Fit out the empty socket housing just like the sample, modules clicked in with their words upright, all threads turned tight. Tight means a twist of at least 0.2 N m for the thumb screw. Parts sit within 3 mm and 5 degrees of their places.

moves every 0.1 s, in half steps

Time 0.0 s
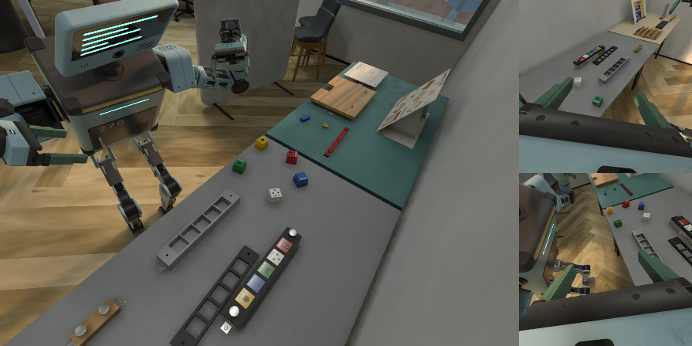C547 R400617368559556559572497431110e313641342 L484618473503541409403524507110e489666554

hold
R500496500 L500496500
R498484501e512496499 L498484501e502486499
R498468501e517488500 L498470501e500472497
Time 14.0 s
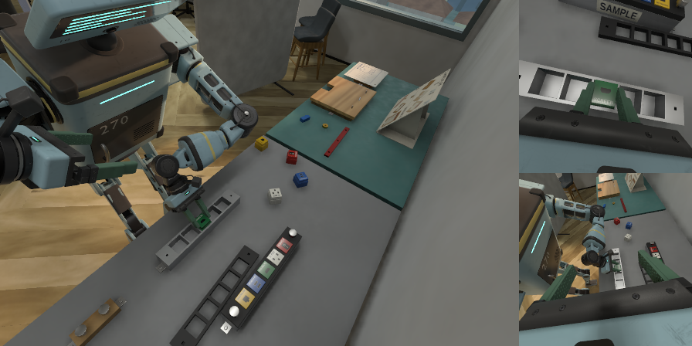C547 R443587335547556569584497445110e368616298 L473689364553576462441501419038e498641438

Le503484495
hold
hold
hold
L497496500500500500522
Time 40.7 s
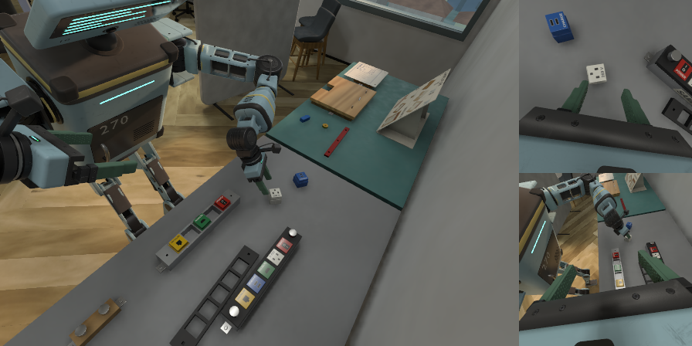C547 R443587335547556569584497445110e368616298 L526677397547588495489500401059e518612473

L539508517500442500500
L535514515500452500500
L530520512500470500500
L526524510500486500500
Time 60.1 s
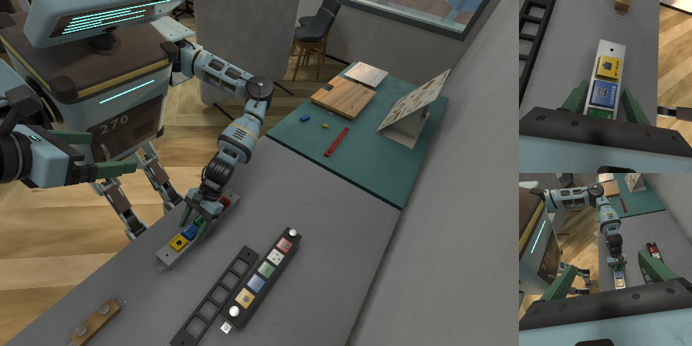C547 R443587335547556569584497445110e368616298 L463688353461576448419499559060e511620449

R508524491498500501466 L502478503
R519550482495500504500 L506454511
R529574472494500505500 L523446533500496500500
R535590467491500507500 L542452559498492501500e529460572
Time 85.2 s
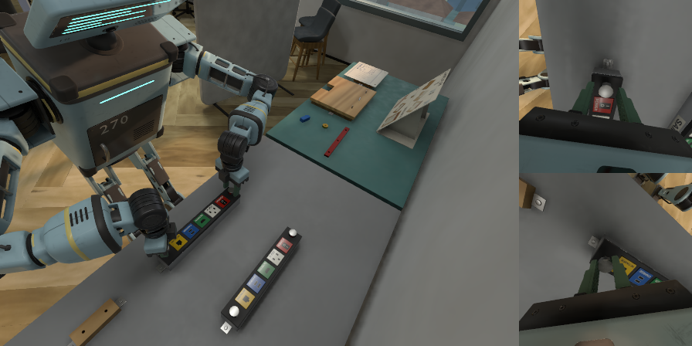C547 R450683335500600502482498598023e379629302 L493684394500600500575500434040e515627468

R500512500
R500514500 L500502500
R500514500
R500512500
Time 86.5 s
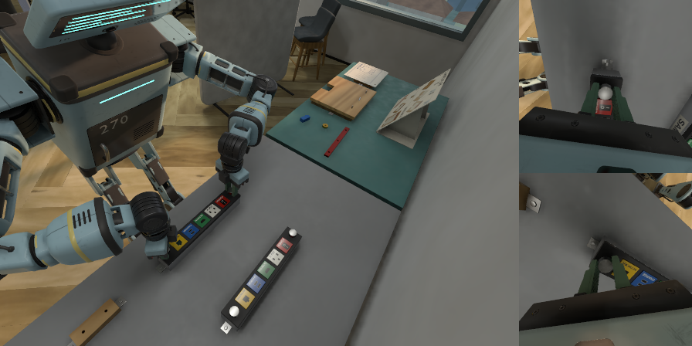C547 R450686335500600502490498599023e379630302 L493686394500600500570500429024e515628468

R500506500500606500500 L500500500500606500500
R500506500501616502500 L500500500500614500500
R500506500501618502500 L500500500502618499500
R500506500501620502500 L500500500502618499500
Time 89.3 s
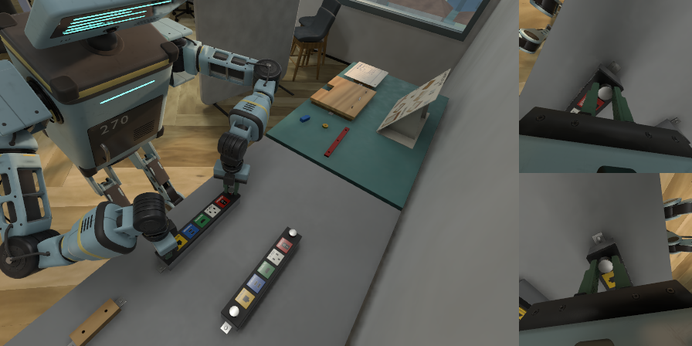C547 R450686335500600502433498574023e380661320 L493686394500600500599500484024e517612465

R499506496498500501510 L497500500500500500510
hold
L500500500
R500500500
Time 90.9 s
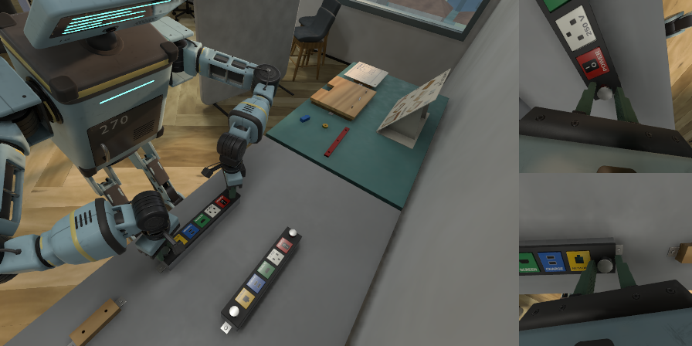C547 R450687335500600500467500405033e379635304 L493686394500600500459500591034e517617466

R500500500500386497500 L500500500500382500500
R500500500502384499500 L500500500500382500500
R500500500500386500500 L500502500500382500500
R500500500499386498500e503480495 L500500500498382501500e498510501
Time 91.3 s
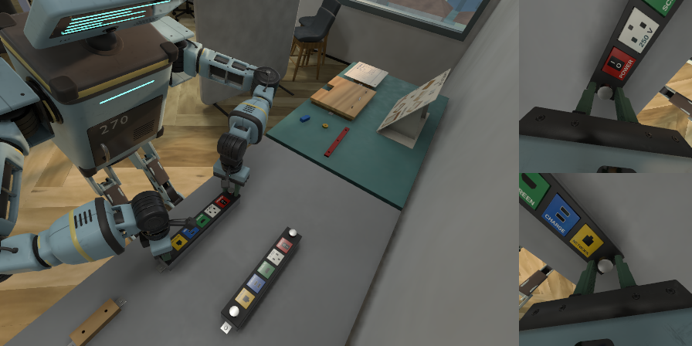C547 R450686335500600500551500414033e379632303 L493686394500600500403500526034e516620466

R500500500499386498500 L500500500500382500500
R500500500500386500500 L500500500500382500500
R500500500502386499500 L500500500500382500500
R502500499502384499500 L500500500500382500500e500510503
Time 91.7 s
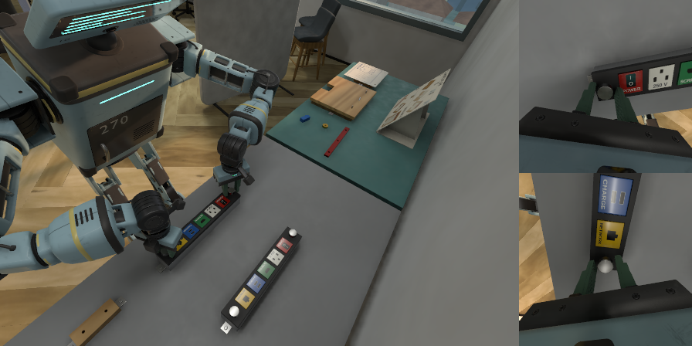C547 R450687335500600500596500472033e380629302 L493686394500600500413500451034e516623467

R500500500500386500500 L500500500500382500500
R501500502499386498500e505482496 L500500500500382500500
R501500502500386497500 L500500500500382500500
R500500500500386500500 L500502500500382500500
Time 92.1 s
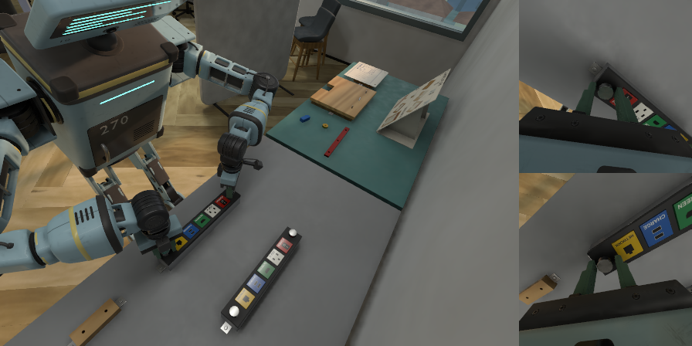C547 R450686335500600500584500555033e380625301 L493686394500600500483500401034e516625467

R500500500500386500500 L500500500500382500500
R500500500500384500500 L500500500500380500500e497512502
R500500500500392500500 L500500500500388500500
R500500500500434500500 L500500500500432500500
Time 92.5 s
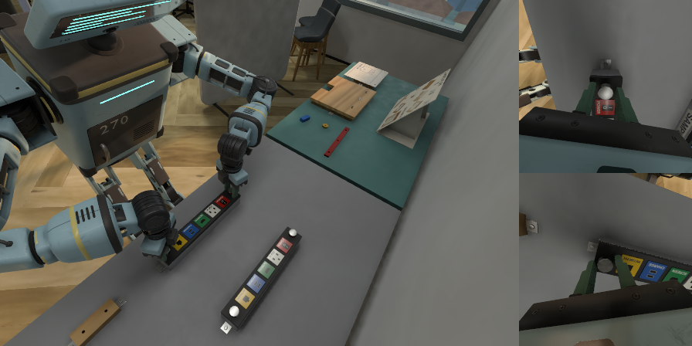C547 R450686335500600500513500599033e381623301 L493686394500600500566500425034e515629468

R498500501500476500500 L500500500500476500500
hold
R500500500
R500500500500502500466 L500502500500502500466
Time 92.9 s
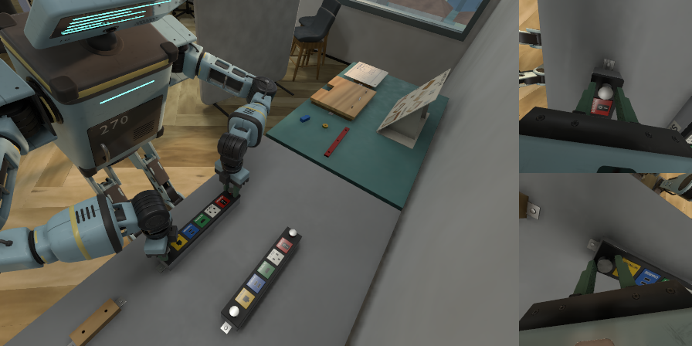C547 R450686335500600500493500600033e381623301 L493686394500600500580500440034e515629468

hold
R500500500
hold
R500500500500508500500 L500500500500508500500
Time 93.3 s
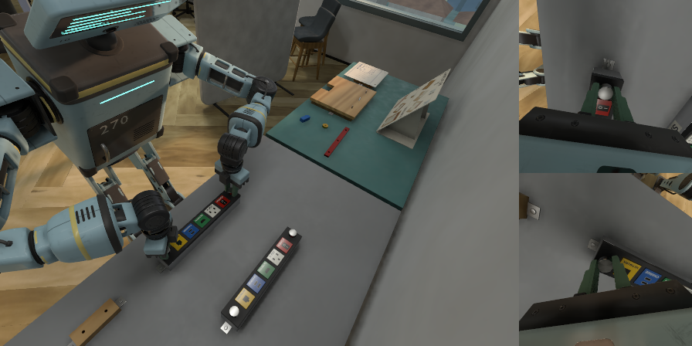C547 R450686335500600500494500600024e381623301 L493686394500600500580500440023e515629468

R500500500500548500500 L498500501500550500500
R500500500500590500500 L498500501500594500500
R500500500500610500500 L498500501500614500500e505480496
R500500500501612502500 L498500501500618500500
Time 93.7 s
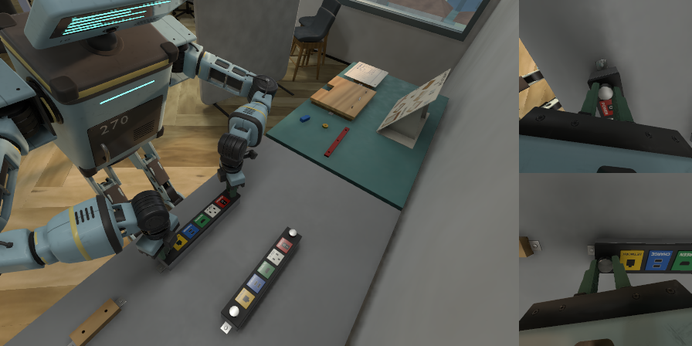C547 R450686335500600500548500588024e380625301 L493686394500600500533500406023e515627468

R500500500501614502500e498506501 L498500501500618500500
R500500500500614500500 L498500501500618500500
R500500500500614500500 L498500501502618499500
R500500500501614502500 L498500501502620499500
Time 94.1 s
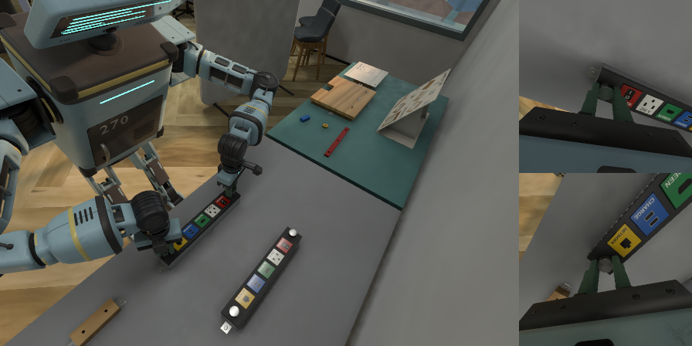C547 R450686335500600500598500521024e380627302 L493686394500600500448500415023e516624467

R500500500501614502500 L498500501500620500500e503482498
R500500500501614502500 L498500501500618500500
R500500500500614503500 L498500501502618499500
R499502498500614503500 L498500501502618499500
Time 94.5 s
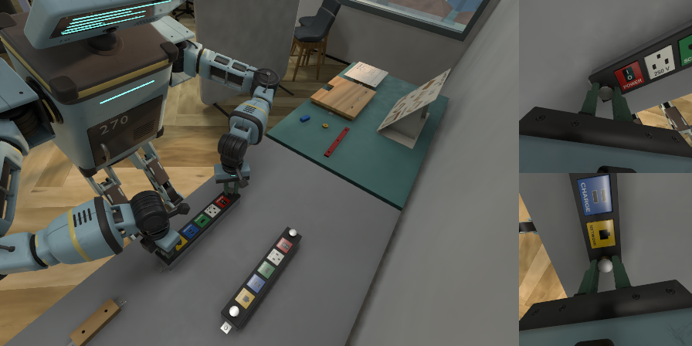C547 R450687335501600500586499449024e379630303 L493686394500600500403500476023e516621467

R499502498501614502500 L498500501500618500500
R499502498501616502500 L498500501500620500500e502484496
R499502498501616502500 L498500501500620497500
R499502498501614502500e500510503 L498500501500618497500
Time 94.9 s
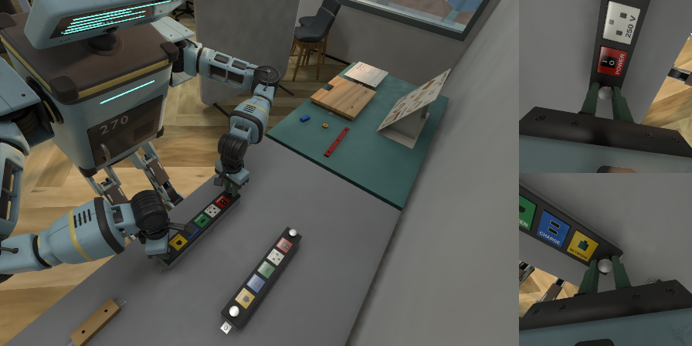C547 R450687335501600499506499400024e379634304 L493686394500600500428500569023e517618466

R499502498502614503500 L498500501500618500500
R499502498501614502500 L498500501500620500500
R499502498501614502500 L498500501500620500500
R499502498501614502500 L498500501500620500500e500486497
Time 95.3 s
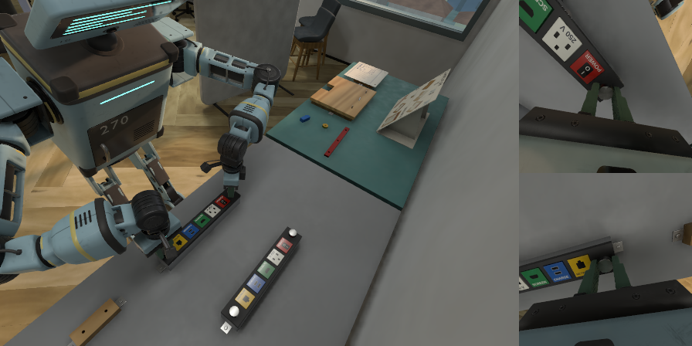C547 R450687335500600500429500430024e379637305 L493686394500600500509500600023e517616466

R499502498501614502500 L498500501500618500500
R499502498500614500500 L498500501500618500500
R499502498500614500500 L498500501502618499500
R499502498501614502500 L498500501502618499500
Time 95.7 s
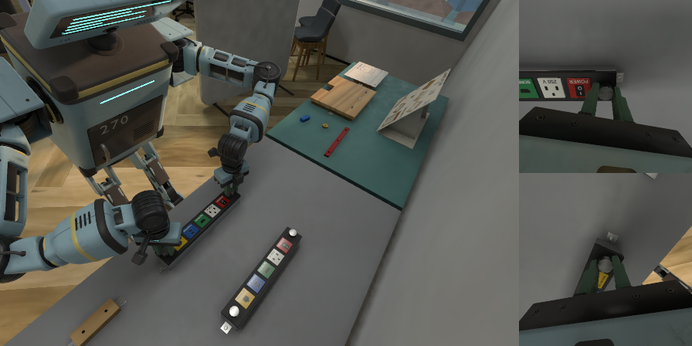C547 R450687335500600500400501508024e378642307 L493686394500600500583500556023e517614465

R499502498501614502500 L498500501500618500500e500486497
R499502498501608502500 L498500501500612500500
R499502498500566503500 L498500501502570499500
R499502498500524503500
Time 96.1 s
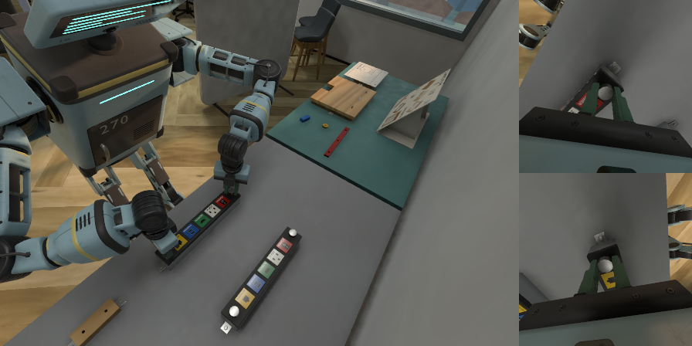C547 R450687335501600500429501571024e378646309 L493686394500600500599500485023e517612464

R499502498501504502500 L498500501500504500500
hold
hold
R499502498501500502510 L498500501500498500510
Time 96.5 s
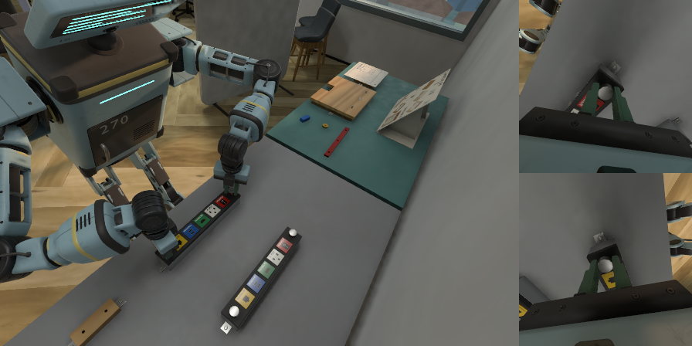C547 R450687335501600500431501572024e378646309 L493686394500600500599500483023e517612464

hold
hold
R498500501500498500500
R500500500500490500500 L502500499499492498500
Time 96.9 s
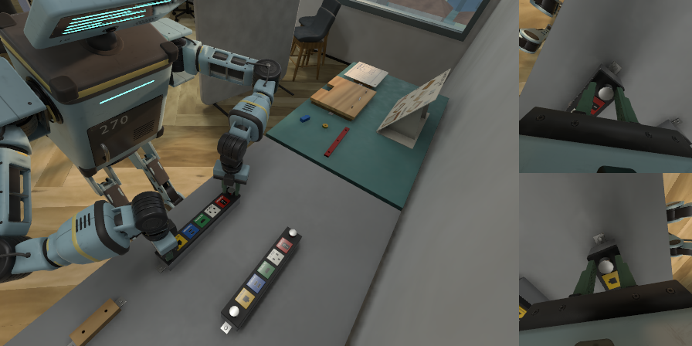C547 R450687335500600500431500572034e378646309 L493686394500600500599500484033e517612465

R500500500500450500500 L502500499500450500500
R500498500500408500500 L500500500500406500500
R500498500499386498500 L500500500500386500500
R500500500500382497500e500472487 L500500500500382500500e500504500
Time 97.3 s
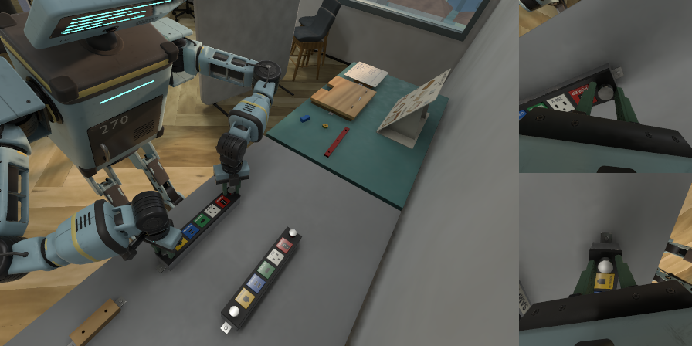C547 R450687335500600500403500522034e378643307 L493686394500600500591500541033e517613465

R500500500502384499500 L500500500500382500500
R502500499500384500500 L499498498500382500500
R500500500499384498500 L500500500498380501500
R501500502500382497500 L500500500498380501500
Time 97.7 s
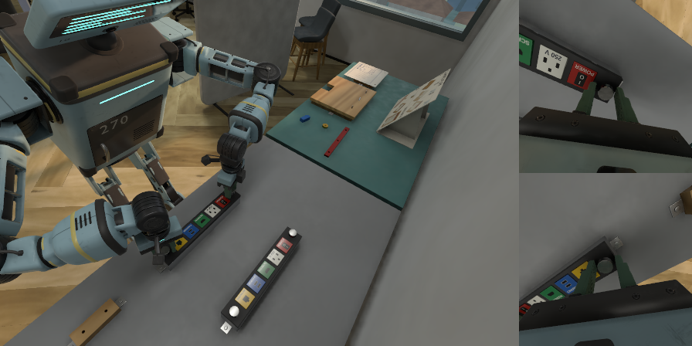C547 R450687335500600500420500440034e378638305 L493686394500600500526500597033e517615465

R500498500500382500500 L498500501500380500500e500506500
R500500500500382500500 L500500500500382500500
R500500500500384497500e501478492 L502500499500382500500
R500500500500382497500 L500500500500382500500
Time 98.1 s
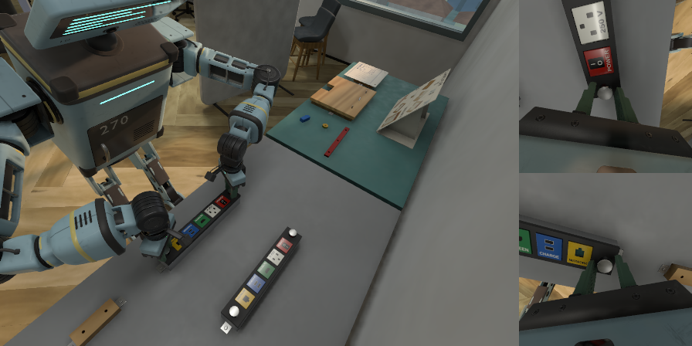C547 R450687335500600500497500400034e379634304 L493686394500600500440500580033e517617466

R500500500500382500500 L500500500500382500500
R500500500500384500500 L500502500500382500500e498508504
R501500502500384497500 L500500500499380498500
R500498500500384497500 L500500500499382498500
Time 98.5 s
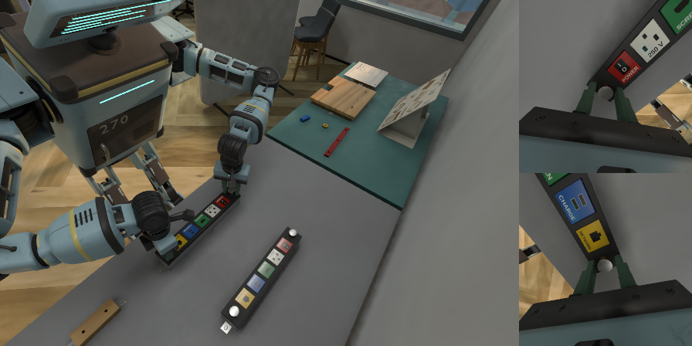C547 R450686335501600500575500434034e379630303 L493686394500600500400500504033e516620466

R498502501500382500500 L498502501498382501500
R500500500500382500500 L500498500498382501500e500510503
R500500500500382500500 L500500500500382500500
R500500500499384498500 L502500499500382500500
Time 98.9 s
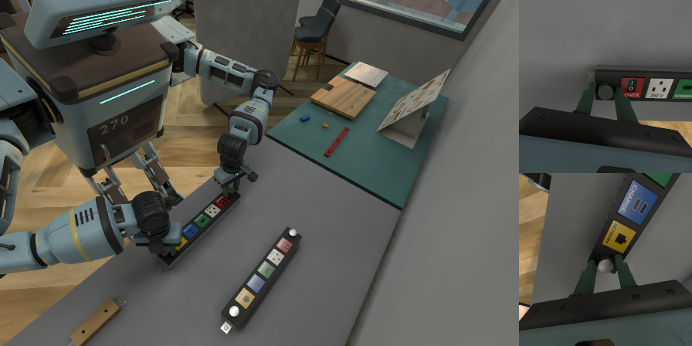C547 R450687335500600500600500505034e380628302 L493686394500600500426500433033e516623467

R500498500500384497500e502480496 L500500500500380500500
R500500500502384499500 L500500500500380500500
R500500500500382500500 L500500500500382500500e498510501
R500500500499382498500 L500502500498382501500
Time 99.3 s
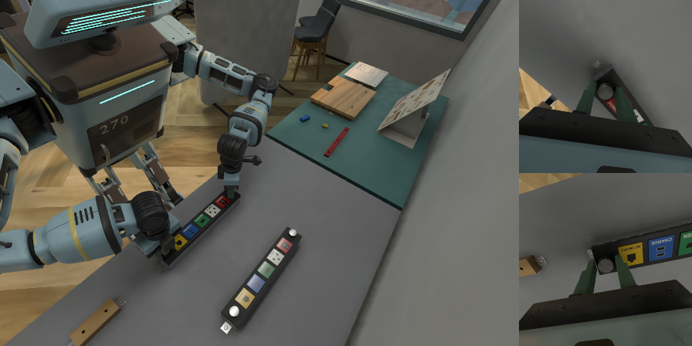C547 R450687335500600500559499580034e380624301 L493686394500600500507500400033e515626467

R501500502499384498500 L500500500500382500500
R500500500500392500500 L500500500500390500500
R500500500500432500500 L500500500500432500500
L500500500500476500500
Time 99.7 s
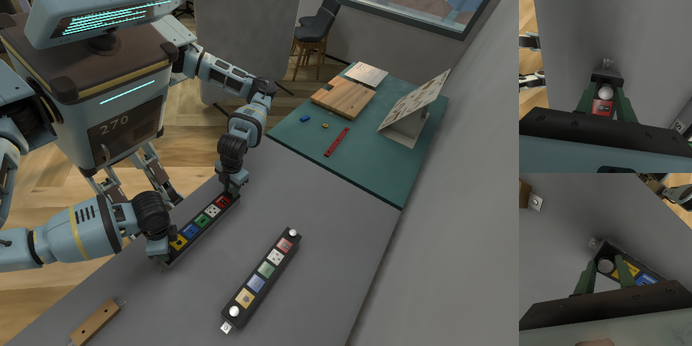C547 R450687335500600500480500598034e381623301 L493686394500600500579500439033e515629468

R500500500500496500500 L500500500500496500500
R500500500
hold
R500500500500500500466 L500500500500500500466
hold
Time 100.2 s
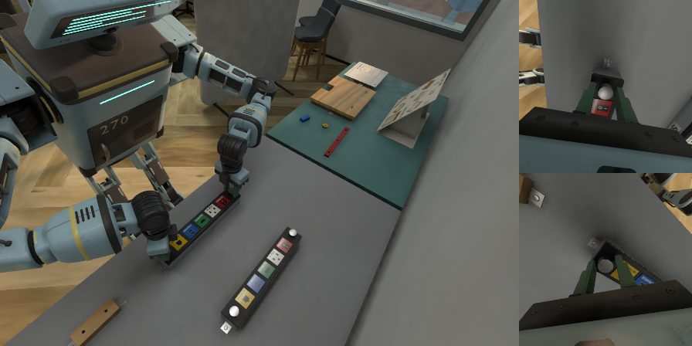C547 R450687335500600500478500597033e381623301 L493686394500600500580500441032e515630468

hold
hold
R500500500500508500500 L498500501500510500500
R500500500500550500500 L498500501500550500500e503486500
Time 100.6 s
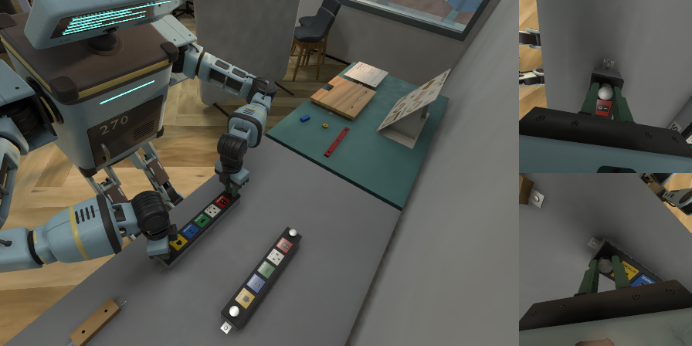C547 R450687335500600500480500598023e381623301 L493686394500600500579500438024e515629468

R500500500500594500500 L498500501500594500500
R500500500501614502500 L498500501500616500500
R500500500501616502500e500506500 L498500501500618500500
R500500500501616502500 L498500501500618500500
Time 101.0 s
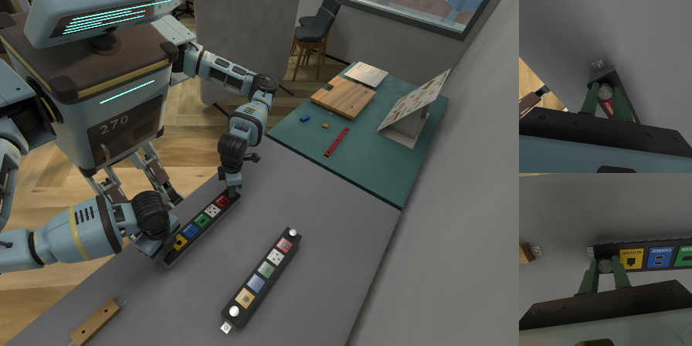C547 R450687335500600500554500584023e380625301 L493686394500600500513500401024e515626468

R500500500501618502500 L498500501502620499500e503480498
R500500500501618502500 L498500501502620499500
R499500498501618502500 L498500501500620500500
R499500498500616503500 L498500501500618500500
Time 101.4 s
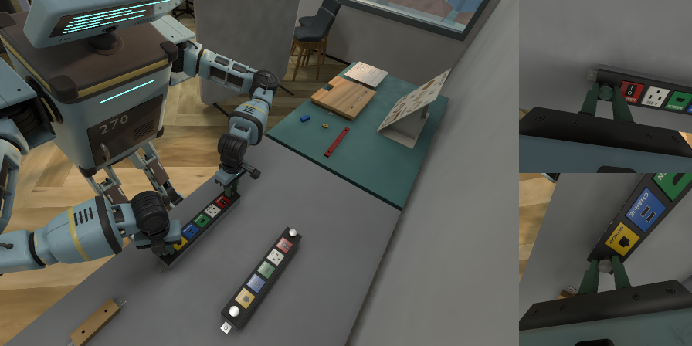C547 R450687335501600500599499511023e379627302 L493686394500600500430500428024e516623467

R499500498500616503500 L498500501502618499500
R499500498500618503500 L498500501502618499500e503482495
R499500498500618503500 L498500501502618499500
R499500498502616503500 L498500501502620499500
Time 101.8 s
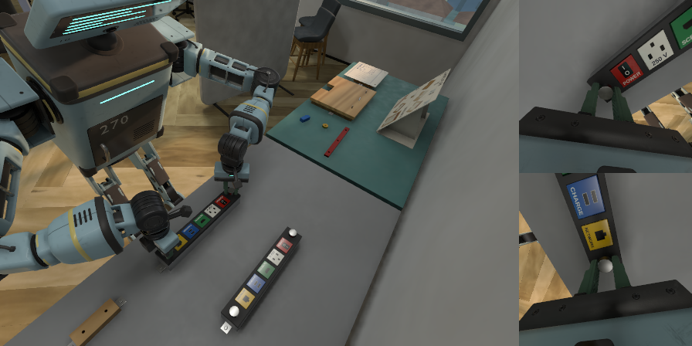C547 R450687335501600500572499430023e379631303 L493686394500600500400500509024e517620467

R499500498502616503500 L498500501502620499500
R499500498502618503500 L498500501500620497500
R499500498501618502500 L498500501499618498500e502484496
R499500498501618502500e501512504 L498500501500618500500
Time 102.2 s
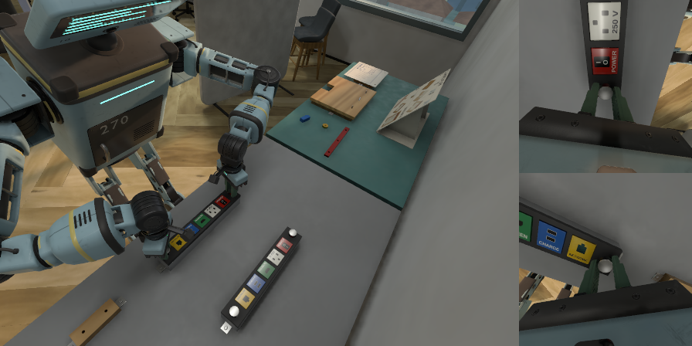C547 R450687335501600500492500400023e378635304 L493686394500600500444500583024e517617466

R499500498502618503500 L498500501500620500500
R499500498502618503500 L498500501500620500500
R499500498501618502500 L498500501500618500500
R499500498501618502500 L498500501499618498500
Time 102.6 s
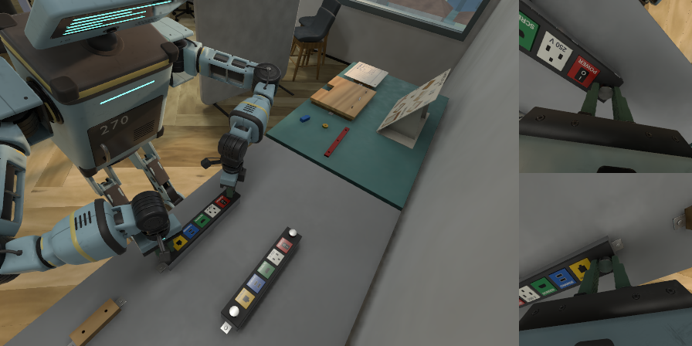C547 R450687335500600500418500443023e378638305 L493686394499600500530500595024e517615465

R499502498501616502500 L498502501499618498500e499486496
R499502498500618503500 L498502501500620500500
R499502498500618503500 L498502501502620499500
R499502498500618503500 L498502501502620499500
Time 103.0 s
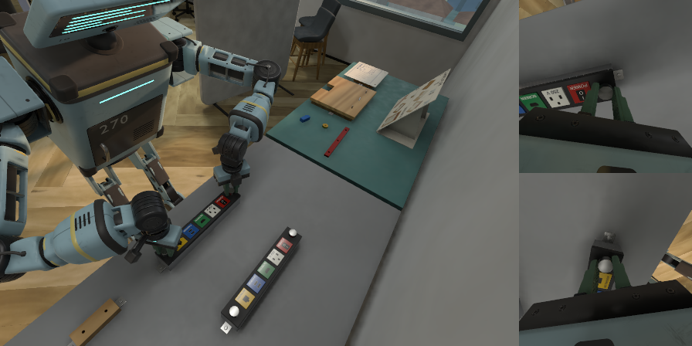C547 R450687335501600500404501527023e378643307 L493686394500600500593500537024e517613465

R499502498501610502500 L498502501502610499500
R499502498501570502500 L498502501502570499500
L498502501502526499500
hold
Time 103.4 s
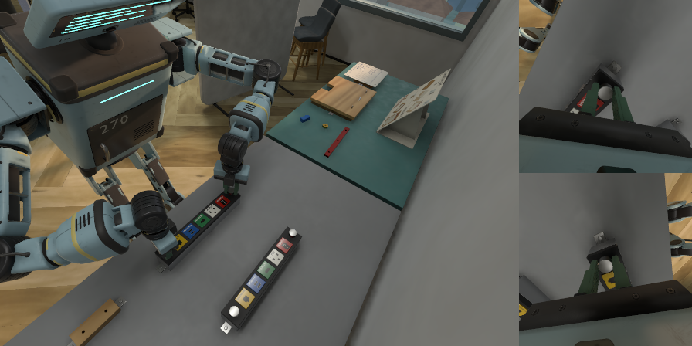C547 R450687335501600500431501572023e378646309 L493686394500600500599500484024e517612465

hold
R499502498501500502510 L498500501502500499510
hold
hold
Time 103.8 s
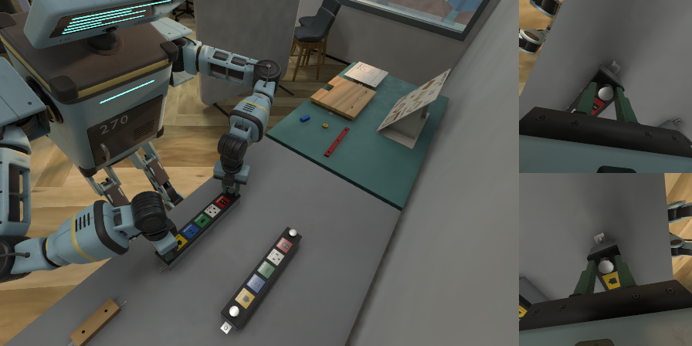C547 R450687335501600500431501572033e378646309 L493687394500600500599500483034e517612465

L502500499499498498500
R500498500501492502500 L502500499499490498500
R500500500500450500500 L500500500500450500500
R500500500500406500500e502476486 L500500500500406500500e500502500
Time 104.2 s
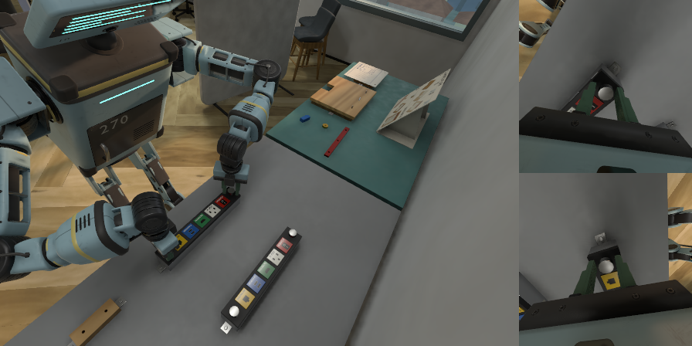C547 R450687335500600500421500561033e378645308 L493687394500600500600500499034e517613465

R500498500499386498500 L500500500500384500500
R500498500499384498500 L500500500498382501500
R500500503500384500500 L500500500498382501500
R500500500502384499500 L500500500500382500500e500506500
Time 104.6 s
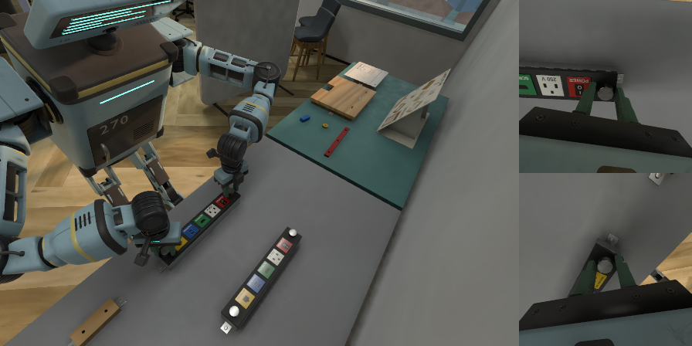C547 R450687335500600500402500478033e378640306 L493687394500600500564500577034e517615465

R500500500502384499500 L500500500500382500500
R500500500499382498500 L500500500500380500500
R501500502499384498500 L500500500498382501500
R501500502502384499500e501476492 L500500500498382501500e500506503
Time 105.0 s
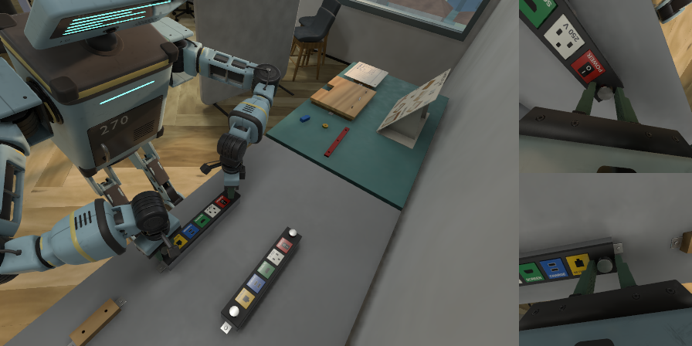C547 R450687335500600500454500411033e379636304 L493686394500600500480500598034e517617466

R500500500502384499500 L500500500500382500500
R499500498500384497500 L502498499500382500500
R500500500499384498500 L500500500500382500500
R500498500499384498500 L500502500500382500500
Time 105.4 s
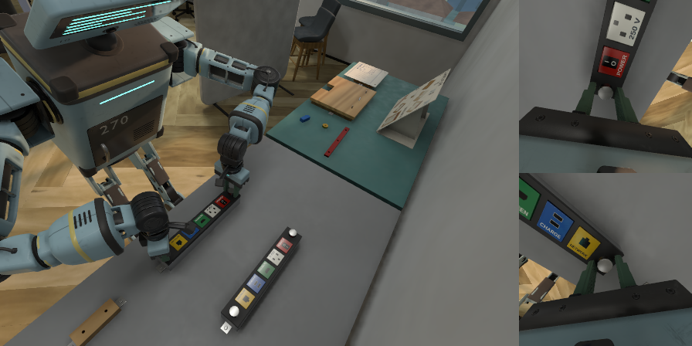C547 R450687335500600500539500408033e379632303 L493686394500600500411500547034e517619466

R500500500500382500500 L500502500498382501500e500508503
R500500500500382500500 L500500500500382500500
R500500500502384499500e502480496 L500498500500382500500
R500500500502382499500 L498500501500380500500
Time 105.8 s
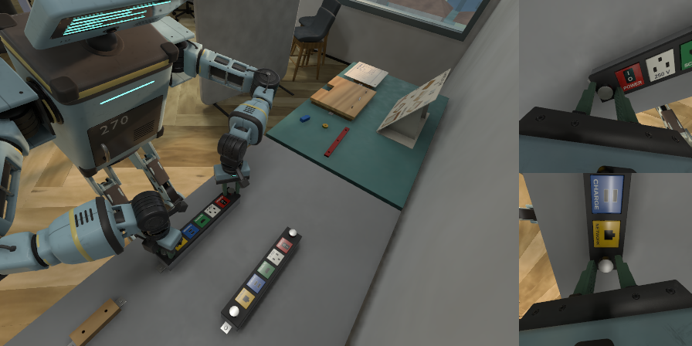C547 R450687335500600500596500472033e379629302 L493686394500600500408500460034e516621467

R500500500499382498500 L500500500500382500500
R501502502499384498500 L500502500500382500500
R500500500502384499500 L500500500500382500500
R500500500502384499500 L500500500500382500500e500510503
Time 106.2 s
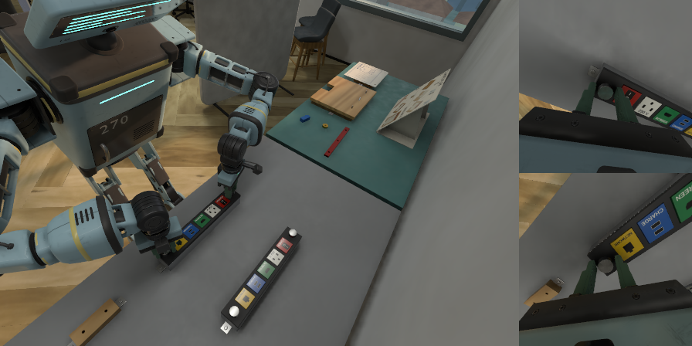C547 R450687335500600500588500547033e380626302 L493686394500600500463500407034e516625467

R500498500499382498500 L500500500500382500500
R500498500499382498500e503484498 L500500500500382500500
R500500500500382500500 L500500500500380500500
R502500499500392500500 L500500500500390500500
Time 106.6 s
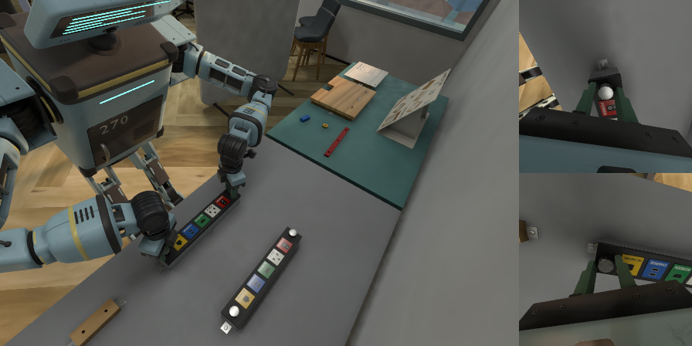C547 R450687334500600500509500600033e380623301 L493686394500600500558500419034e515628468

R501502502500432500500 L500502500500432500500
L500500500500476500500
R498500501500496500500
hold
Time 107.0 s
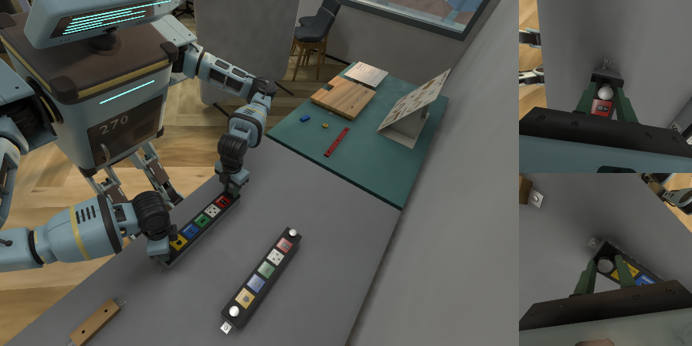C547 R450687335500600500478500598033e381623301 L493686394500600500580500440034e515629468

hold
R500500500500500500466 L500500500500500500466
hold
hold
